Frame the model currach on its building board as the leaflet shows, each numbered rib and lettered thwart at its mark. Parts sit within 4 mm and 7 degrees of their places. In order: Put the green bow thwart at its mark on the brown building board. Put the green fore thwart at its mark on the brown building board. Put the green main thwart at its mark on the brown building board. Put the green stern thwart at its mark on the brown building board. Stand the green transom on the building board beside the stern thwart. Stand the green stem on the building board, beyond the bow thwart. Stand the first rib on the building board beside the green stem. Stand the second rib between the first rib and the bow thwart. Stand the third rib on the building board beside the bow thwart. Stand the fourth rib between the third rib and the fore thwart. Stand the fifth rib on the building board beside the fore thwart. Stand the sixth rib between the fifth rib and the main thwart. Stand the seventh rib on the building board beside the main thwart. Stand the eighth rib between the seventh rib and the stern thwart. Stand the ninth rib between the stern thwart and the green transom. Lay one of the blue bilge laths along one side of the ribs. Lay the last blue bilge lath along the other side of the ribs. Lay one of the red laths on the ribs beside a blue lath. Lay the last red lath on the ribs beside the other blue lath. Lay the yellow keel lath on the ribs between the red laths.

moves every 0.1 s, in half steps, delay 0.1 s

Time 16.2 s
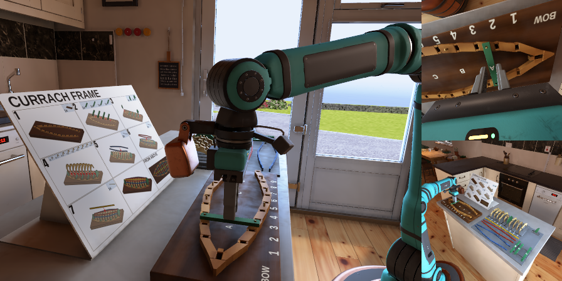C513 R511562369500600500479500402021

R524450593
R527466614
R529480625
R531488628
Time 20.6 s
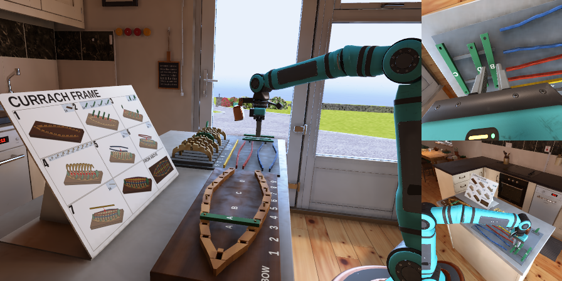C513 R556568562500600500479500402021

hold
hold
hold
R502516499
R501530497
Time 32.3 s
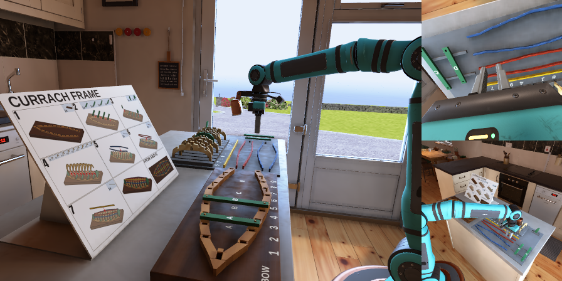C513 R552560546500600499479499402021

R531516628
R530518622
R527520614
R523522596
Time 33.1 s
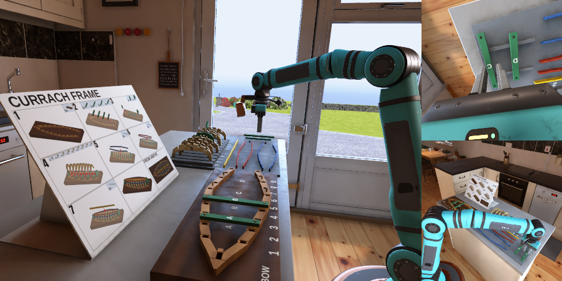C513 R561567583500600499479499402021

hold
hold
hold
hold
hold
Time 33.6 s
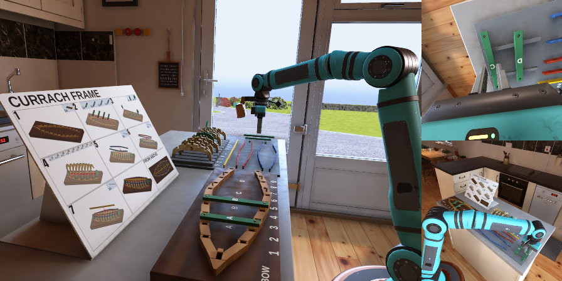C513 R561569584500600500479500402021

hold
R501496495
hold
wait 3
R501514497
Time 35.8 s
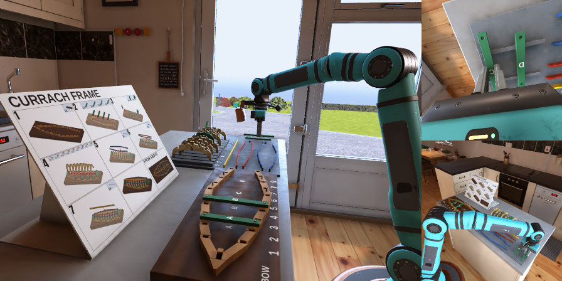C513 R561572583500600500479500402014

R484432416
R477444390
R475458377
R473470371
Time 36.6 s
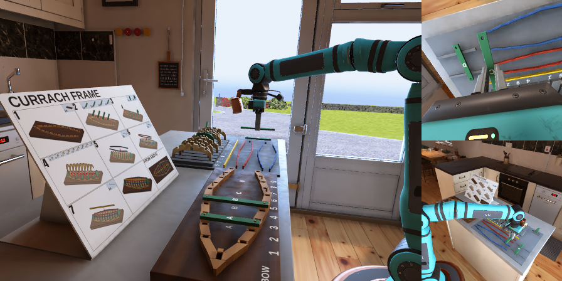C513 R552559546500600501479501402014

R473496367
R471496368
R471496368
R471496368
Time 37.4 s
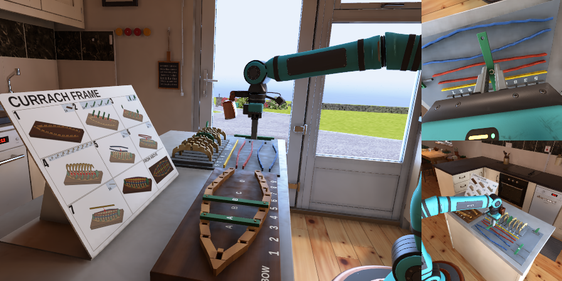C513 R541558500500600501479501402014

R471498368
R471496368
R471498368
R471498368
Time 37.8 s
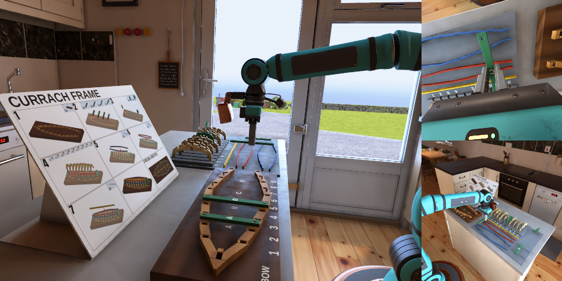C513 R536557477500600501479501402014

R471500368
R471500368
R471500368
R469502369
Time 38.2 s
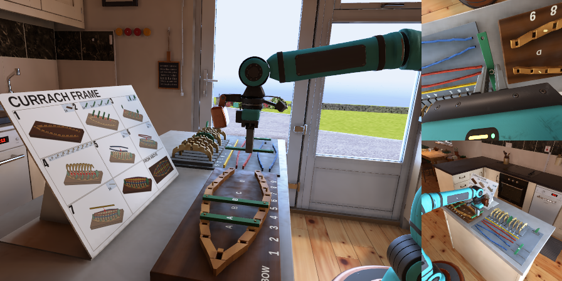C513 R531558454500600501479501402014

R469502369
R469506369
R472508369
R473510374
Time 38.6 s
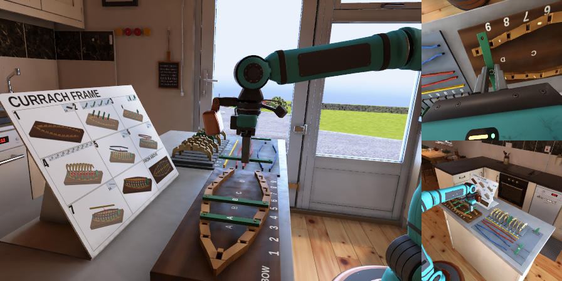C513 R525559431500600501479501402014

R475512382
R478516401
R482518424
R490516452
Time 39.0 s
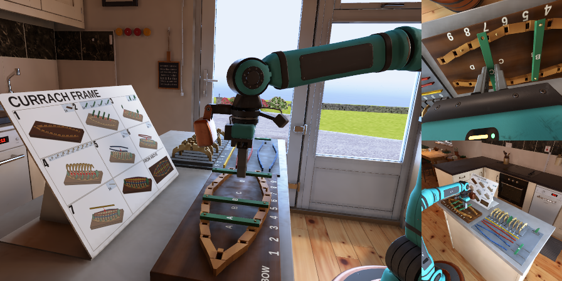C513 R520561412500600501479501402014

R494514475
hold
hold
hold
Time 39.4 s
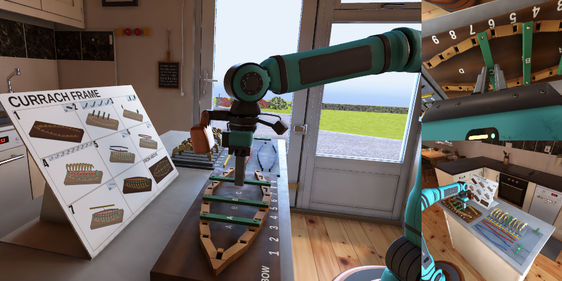C513 R519564407500600500479500402014

hold
hold
hold
R502498503
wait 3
R503498501
R504500502
R504504502
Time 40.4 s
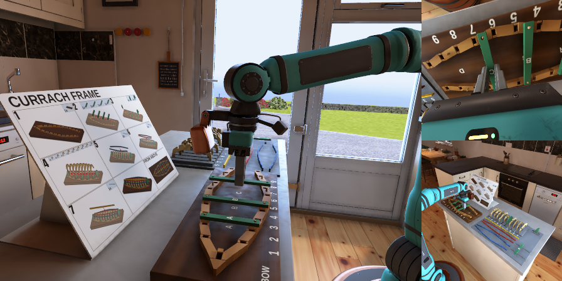C513 R519564408500600500479500402014

R503506501
R501508502
R501510502
R501510502
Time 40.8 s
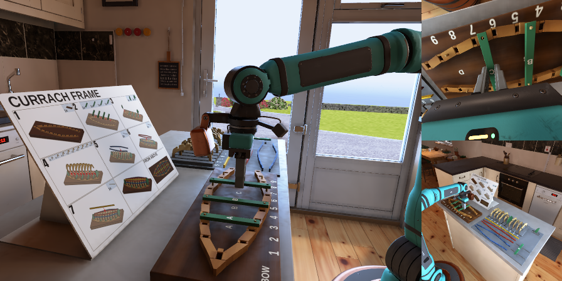C513 R519565408500600500479500402014

R503510501
R503508501
R503504501
hold
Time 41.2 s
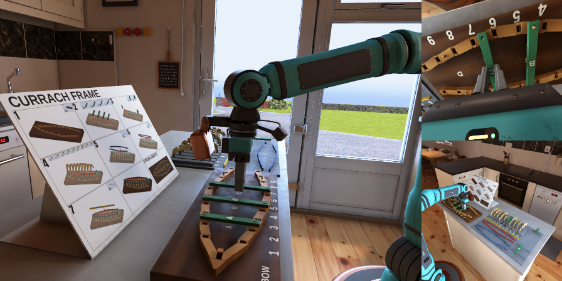C513 R519567408500600500479500402014

hold
hold
R503498501500500500510
R503498501500500500507
hold
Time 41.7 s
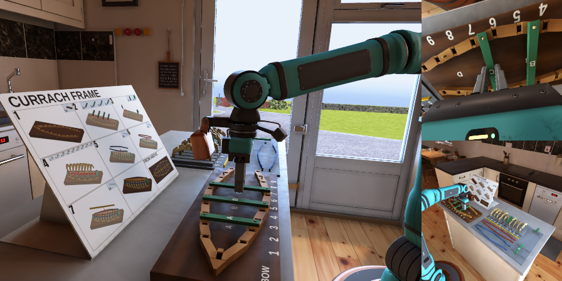C513 R519568408500600500479500402024

hold
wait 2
R501472502
R503446505
R508432528
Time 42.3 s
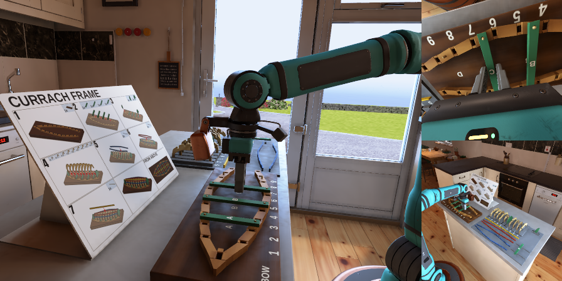C513 R519567408500600500479500402021

R515436556
R523456591
R527476614
R531492628
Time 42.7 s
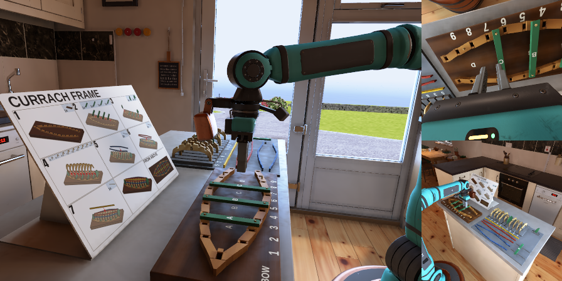C513 R521556416500600500479500402021

R531500631
R532504633
R532504633
R533504632
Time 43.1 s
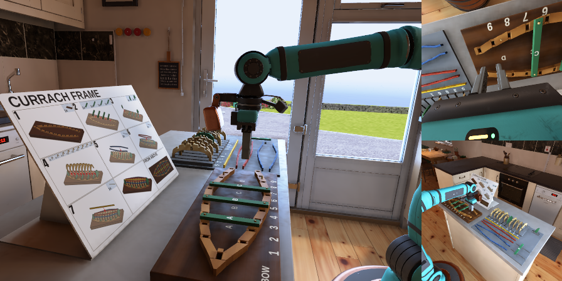C513 R526556438500600499479499402021

R533504632
R533504632
R532504633
R532506633
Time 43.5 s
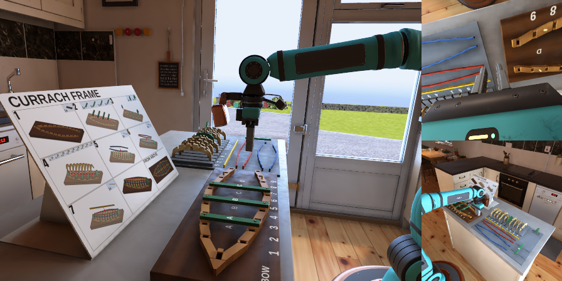C513 R532557461500600499479499402021

R532506633
R532506633
R532504633
R532506633
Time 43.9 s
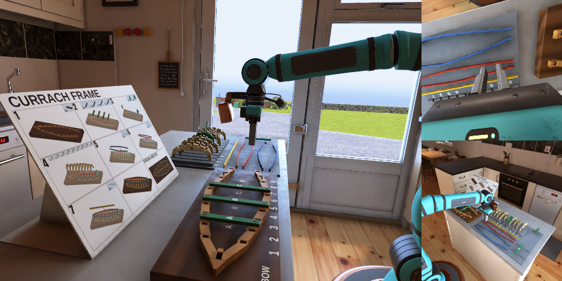C513 R538558484500600499479499402021

R533506632
R532506630
R531506631
R531508631
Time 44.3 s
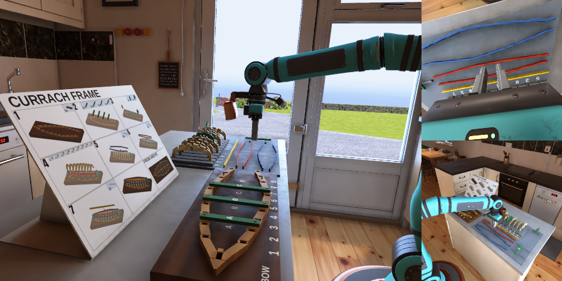C513 R543559508500600499479499402021

R532508633
R533510632
R533510632
R532512630
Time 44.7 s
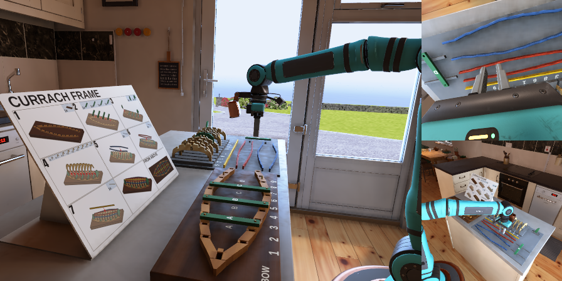C513 R549561531500600499479499402021

R529514630
R529518625
R528520616
R524524598
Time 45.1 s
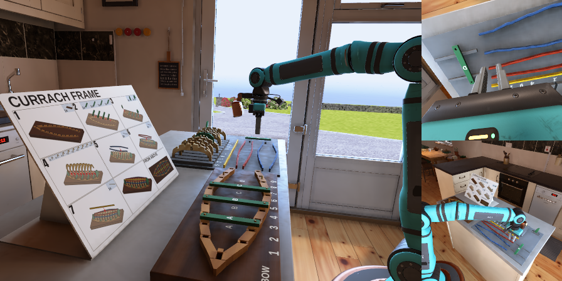C513 R554563553500600499479499402021

R520522575
R511520545
R506514522
hold
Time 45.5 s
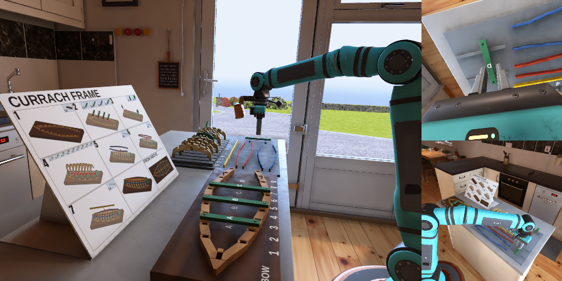C513 R558567568500600500479500402021

hold
hold
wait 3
R501496495
hold
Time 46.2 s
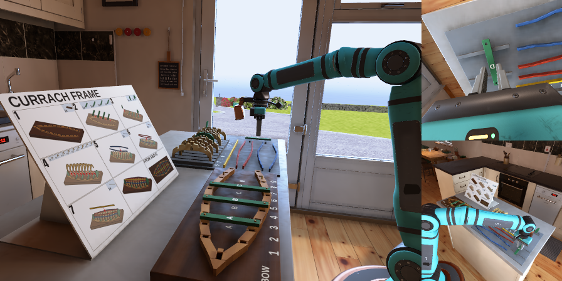C513 R558569569500600500479500402021

hold
hold
hold
R501514497
R501530497
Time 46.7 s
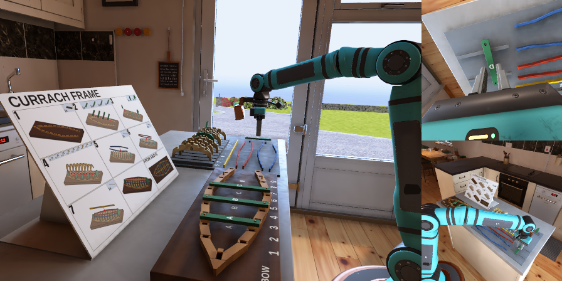C513 R558569569500600500479500402021

R501532497
R502522499
hold
hold
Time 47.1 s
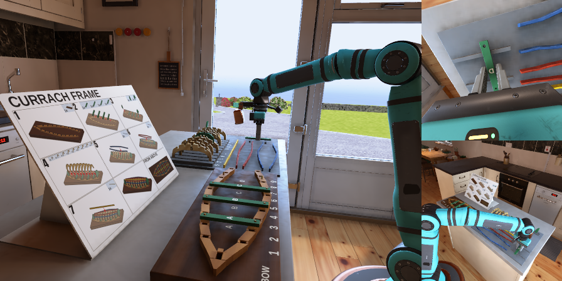C513 R558574569500600500479500402021

hold
R501496497500500500479
hold
hold
hold
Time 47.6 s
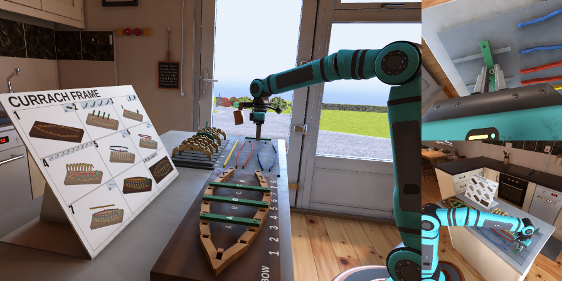C513 R558574569500600500479500402014

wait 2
R499476487
R496458470
R489448436
R481456406
R474470385
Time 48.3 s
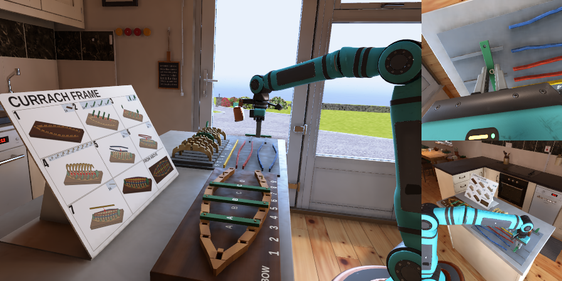C513 R557569564500600500479500402014

R473480374
R472488369
R472488369
R472488369
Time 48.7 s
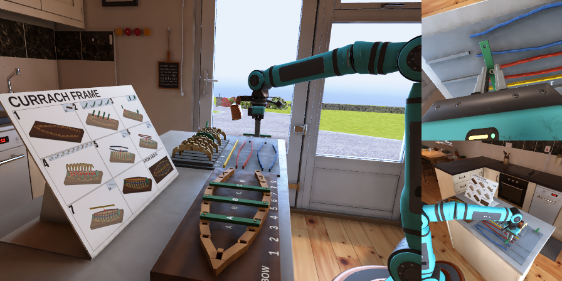C513 R552565543501600501479501402014

R472488369
R472488369
R472488369
R471490370
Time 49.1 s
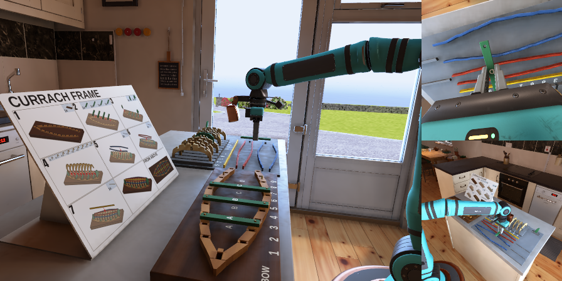C513 R546563521501600501479501402014

R471490370
R471490370
R472488369
R472490369
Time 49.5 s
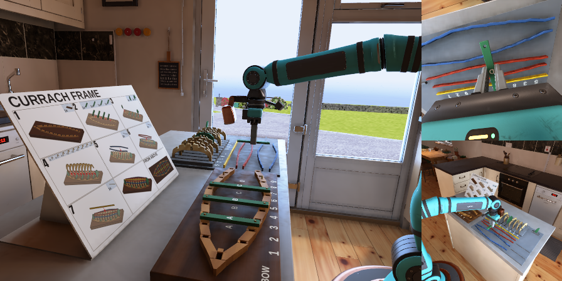C513 R541562498501600501479501402014

R471490370
R471492370
R471492370
R471494370
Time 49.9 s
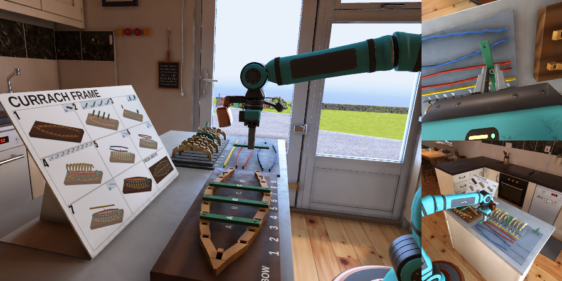C513 R535560476500600501479501402014

R471494370
R469496369
R471500370
R474504376
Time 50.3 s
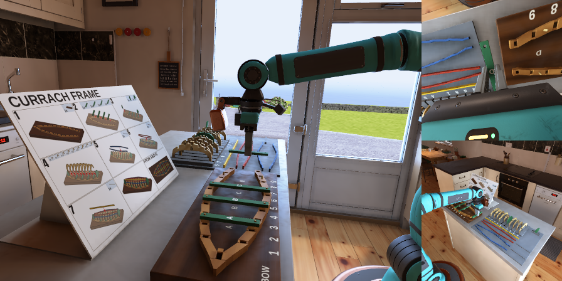C513 R530560453500600501479501402014

R474508385
R479512403
R483516426
R491514454
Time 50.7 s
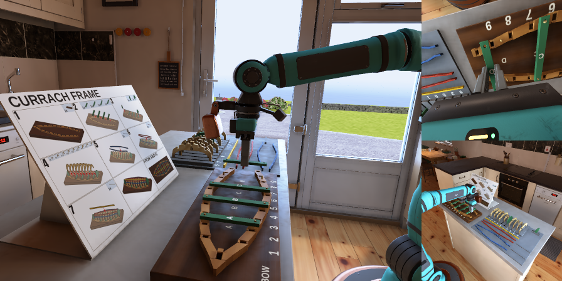C513 R525561433500600501479501402014

R495512477
hold
hold
hold
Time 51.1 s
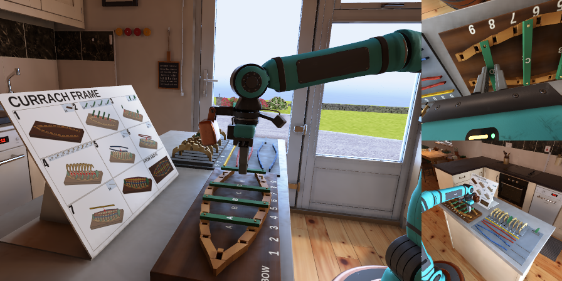C513 R523564427500600500479500402014

hold
hold
hold
R502500503
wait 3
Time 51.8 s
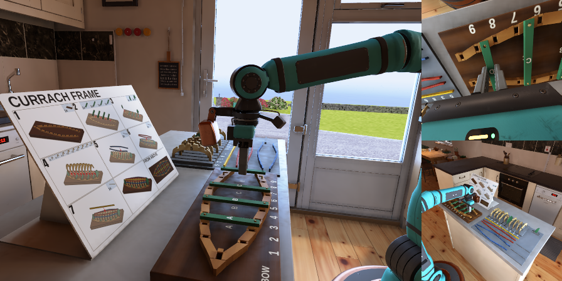C513 R523564427500600500479500402014

hold
R503500501
R503502501
R503506501
R503508501
R500510500
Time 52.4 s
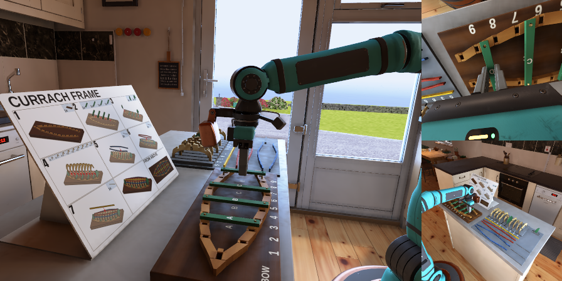C513 R523565427500600500479500402014

R500510500
R502510499
R503510501
hold
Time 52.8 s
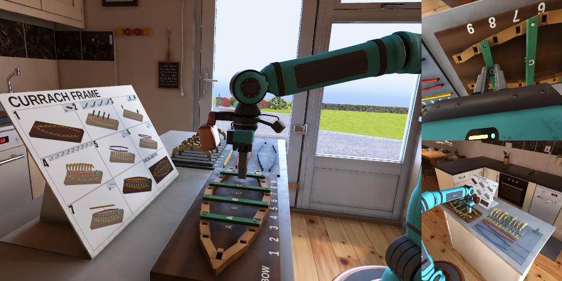C513 R523567427500600500479500402014

hold
hold
R503500501500500500510
R503498501500500500507
hold
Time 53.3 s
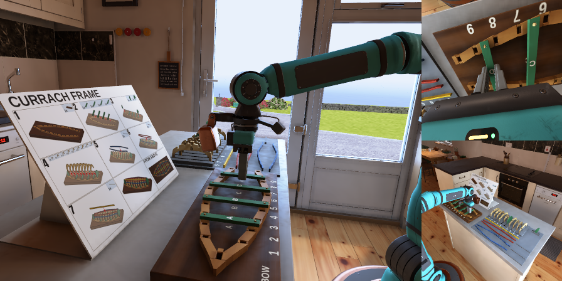C513 R523568427500600500479500402020

hold
hold
hold
R501474502
R500448507
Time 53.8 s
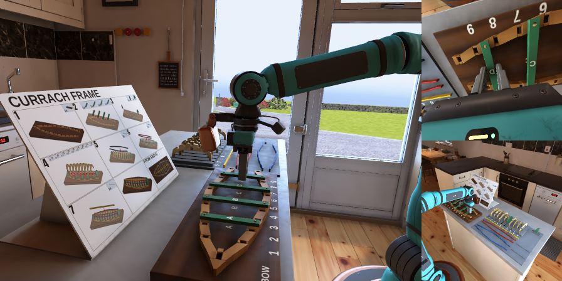C513 R523568427500600500479500402021

R495426526
R487424552
R477442582
R470464605
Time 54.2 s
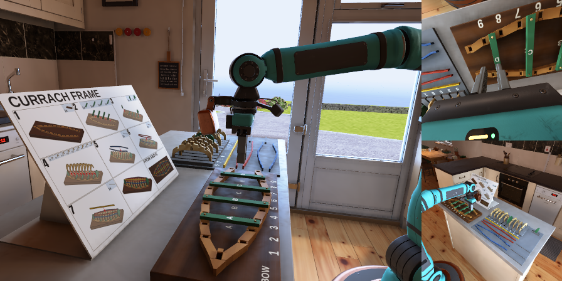C513 R522556433500600500479500402021

R467482619
R465490624
R466492626
R466492626
